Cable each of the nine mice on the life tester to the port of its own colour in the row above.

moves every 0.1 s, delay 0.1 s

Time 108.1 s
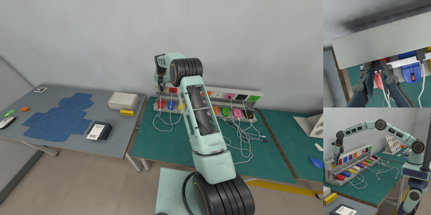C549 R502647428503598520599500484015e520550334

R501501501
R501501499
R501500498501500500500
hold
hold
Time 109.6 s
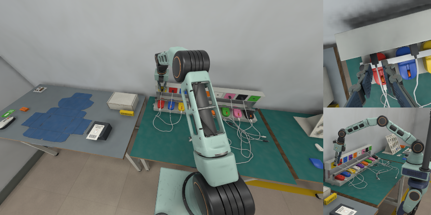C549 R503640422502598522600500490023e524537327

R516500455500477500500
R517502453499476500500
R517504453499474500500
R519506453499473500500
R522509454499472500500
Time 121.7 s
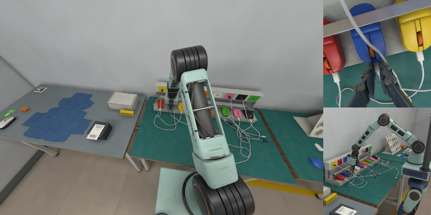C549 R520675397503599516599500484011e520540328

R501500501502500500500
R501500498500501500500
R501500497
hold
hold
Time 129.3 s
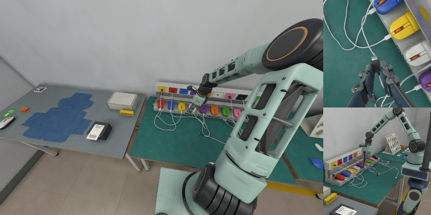C549 R552651379486598510559500581015e568523307

R491490524500532500500
R491491524500532500500
R490493525500532500500
R489494525500532499500
R489495526500533499500
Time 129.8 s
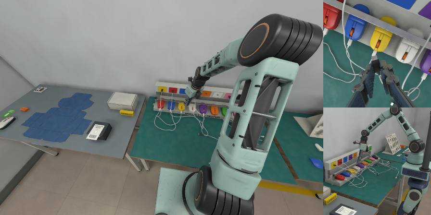C549 R547647391493598516592500539015e553522312

R490496526500532500500
R492498528500528500500
R496499530500523500500
R499501530500518500500
R502503527501513500500
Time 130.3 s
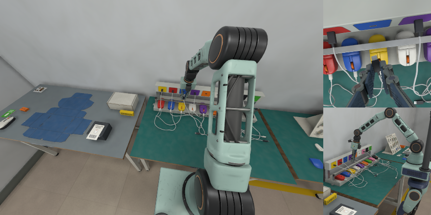C549 R544646406502599517600500492015e542529321

R503504522501508500500
R503503515501504500500
R502501508
hold
R500499500500500500500
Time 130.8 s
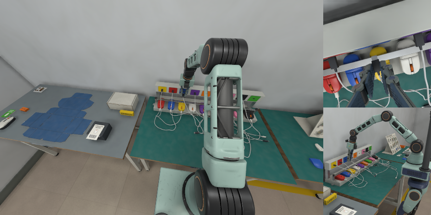C549 R545647414503598518599500484015e541534325

hold
hold
R502500503
R504500507
R504499509
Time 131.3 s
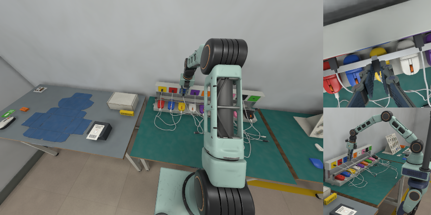C549 R546647415503598517599500484015e541535326

R503500508
R502500508
R502500507
R501500508
R501500509501500500500
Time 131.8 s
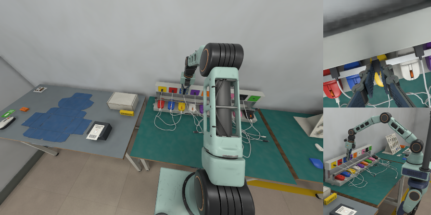C549 R547646419503598517599500484015e542538329

R502500510502500500500
R502500512
R502500514
R502500513503500499500
R502500513
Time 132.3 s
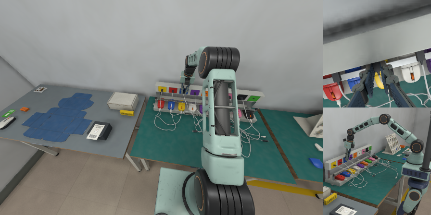C549 R548646422503599517599500484015e542541331

R502500512
R502500509503500500500
R501500505502500500500
R501500502501500500500
R500500498
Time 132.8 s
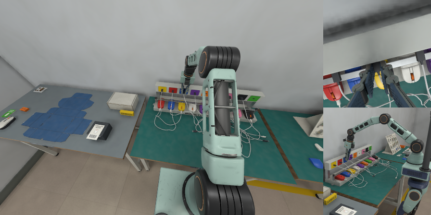C549 R547646421503598517599500484015e542540330

hold
R500500498
hold
hold
R500500498499500500511
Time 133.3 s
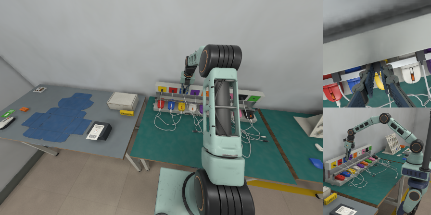C549 R547646420503598518599500484015e542539329

hold
hold
hold
R500497499
R500491498
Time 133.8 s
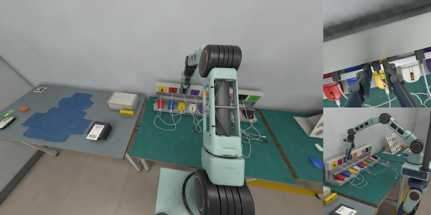C549 R547646420503598517599500484026e542539329

R500485492500499500500
R500481484500496500500
R501484473500491500500
R503493461500486500500
R504501453500482500500
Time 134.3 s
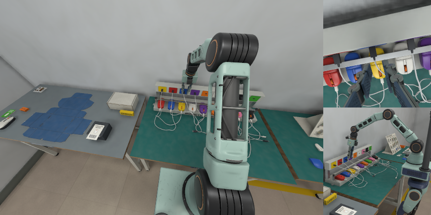C549 R548639409501598518600500496026e544527319

R505504450499480500500
R506506451499478500500
R508511454499477500500
R511518456499474500500
R514524459499471501500
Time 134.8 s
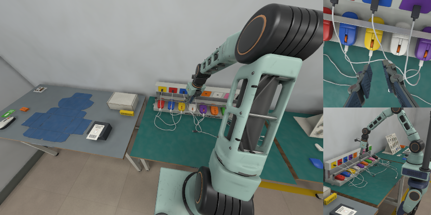C549 R552644383494598517592499538026e554517305

R517530462499468501500
R519533468500467500500
R519535471500467500500
R519535471500467500500
R519535473500469500500
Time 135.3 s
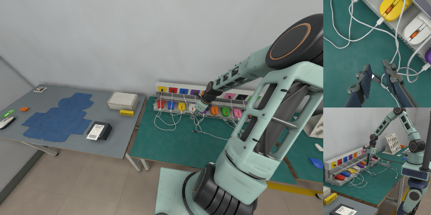C549 R562662364485598510554500584026e573523304

R516533476500472500500
R512530481500477500500
R509528484500482499500
R506523489500487499500
R503518492500491500500
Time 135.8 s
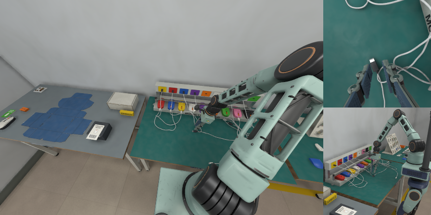C549 R568678354483598503516500599026e586534307

R502510496500495500500
hold
R500500500
hold
hold
R496503500500498500497
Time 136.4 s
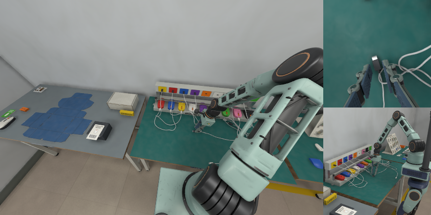C549 R568681353482598502512500599026e587536308

R493506500500497500500
R494510500500497500500
R497512500
R502511500
R506509500
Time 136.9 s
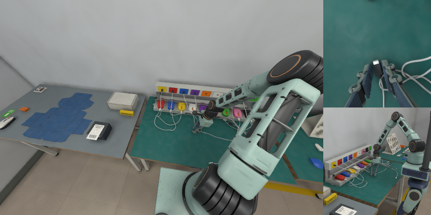C549 R566686353482598501507500600023e587540311

R508506499
R508504500
R507504500
R506504500500500499490
R505504500500500499477
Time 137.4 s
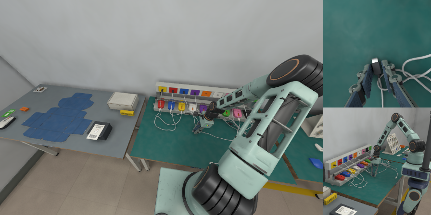C549 R568687353482598501508500600023e589541311

hold
hold
hold
hold
hold
